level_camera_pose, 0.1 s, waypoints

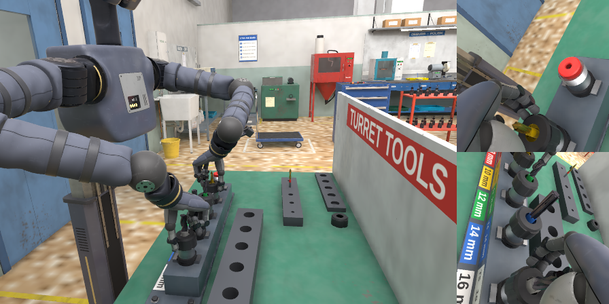R -109 373 584, 0 100 0, 53 0 84, 56, tips 15 11 125, 24 82 125, 6 82 125, -10 40 66, -21 39 59. L -66 373 880, 0 100 0, 72 0 -70, 56, tips 15 -11 124, 24 -82 125, 7 -82 125, -10 -40 66, -21 -39 60. Base. Camera 494, -1 29 96, 100 4 0
R473593396500600500553500584056t500500500i500500500m500500500r500500500l500500500 L484593470500600500572500430056t500500500i500500500m500500500r500500500l500500500 B500500500

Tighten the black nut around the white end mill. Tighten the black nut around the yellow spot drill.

R473593396500600500514500599056i500499500r500500499 L484593470500600500593500464056r500500499l500501500
